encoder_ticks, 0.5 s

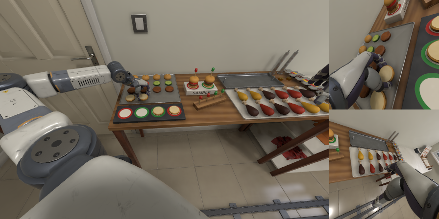R joints 98 34 -66 93 -114 97 -128, 614 -146 264, 0 0 -100, 100 0 0, 96, tips 15 -12 123, 21 106 124, 4 106 125, -13 107 122, -28 104 102. L joints 84 98 -92 114 77 -47 17, 453 475 26, 0 0 -100, -100 6 0, 51, tips 15 -12 125, 24 -78 125, 7 -79 125, -9 -40 62, -21 -39 56. Torso joints 621. Base. Head 38 47. Camera 113 49 473, 54 42 -73, 61 -79 0
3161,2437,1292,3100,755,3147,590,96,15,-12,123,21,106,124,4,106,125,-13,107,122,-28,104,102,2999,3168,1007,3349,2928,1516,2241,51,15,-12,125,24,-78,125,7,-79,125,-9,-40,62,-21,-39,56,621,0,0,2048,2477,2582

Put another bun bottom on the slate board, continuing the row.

3161,2437,1292,3100,755,3147,590,96,15,-12,123,21,106,124,4,106,125,-13,107,122,-28,104,102,3004,3269,1040,3550,2873,1459,2357,35,16,-18,124,24,-75,125,7,-76,125,-10,-41,60,-21,-40,55,621,0,0,2048,2477,2582
